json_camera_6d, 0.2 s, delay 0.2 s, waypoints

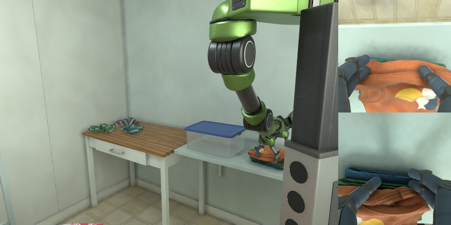R 708 246 1580, -9 99 6, 87 11 -48, 46, tips 0 -32 146, 12 31 146, -12 31 147. L 569 262 1431, 13 93 33, -71 -14 69, 83, tips 0 51 145, 12 -49 147, -12 -50 147. Base. Camera 1400, -2 -98 -20
{"right": {"position": [0.708, 0.246, 1.580], "rotation": [0.488, -0.011, 0.872, 0.868, 0.108, -0.485], "gripper": 0.046, "thumb": [0.000, -0.032, 0.146], "index": [0.012, 0.031, 0.146], "middle": [-0.012, 0.031, 0.147]}, "left": {"position": [0.569, 0.262, 1.431], "rotation": [-0.691, 0.326, -0.645, -0.711, -0.141, 0.689], "gripper": 0.083, "thumb": [0.000, 0.051, 0.145], "index": [0.012, -0.049, 0.147], "middle": [-0.012, -0.050, 0.147]}, "base": [0.000, 0.000, 0.000]}

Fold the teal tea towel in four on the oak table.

{"right": {"position": [0.711, 0.243, 1.584], "rotation": [0.488, -0.012, 0.873, 0.868, 0.108, -0.484], "gripper": 0.046, "thumb": [0.000, -0.032, 0.146], "index": [0.012, 0.031, 0.146], "middle": [-0.012, 0.031, 0.146]}, "left": {"position": [0.562, 0.262, 1.424], "rotation": [-0.691, 0.325, -0.645, -0.710, -0.141, 0.690], "gripper": 0.084, "thumb": [0.000, 0.051, 0.145], "index": [0.012, -0.050, 0.147], "middle": [-0.012, -0.050, 0.147]}, "base": [0.000, -0.001, 0.000]}
